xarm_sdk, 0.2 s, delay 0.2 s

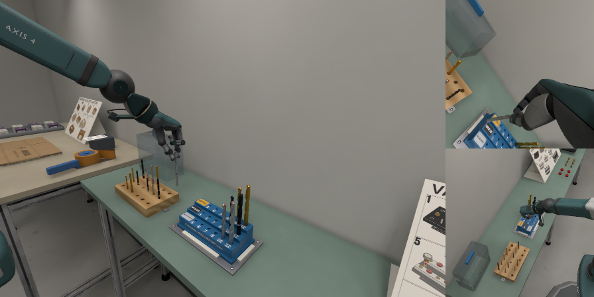R 491 -232 231, 2 -26 -96, 98 -20 7, 0, tips 15 37 125, 16 55 126, 7 45 65. Base. Camera 15 -613 460, 85 40 -33, 43 -90 2
arm.set_servo_cartesian([491.0, -231.7, 231.2, 175.7, 14.6, 77.6])
arm.set_gripper_position(0)
arm.move_thumb(15.2, 36.8, 124.8)
arm.move_index(16.1, 54.7, 125.9)
arm.move_middle(6.7, 44.7, 64.9)
base.move(0.0, 0.0, 0.0)

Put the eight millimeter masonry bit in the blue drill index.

arm.set_servo_cartesian([462.8, -333.1, 212.9, 175.8, 15.3, 66.9])
arm.move_thumb(16.2, 45.7, 122.1)
arm.move_index(17.3, 45.8, 123.0)
arm.move_middle(6.7, 44.7, 64.7)
base.move(0.2, 0.0, 0.0)
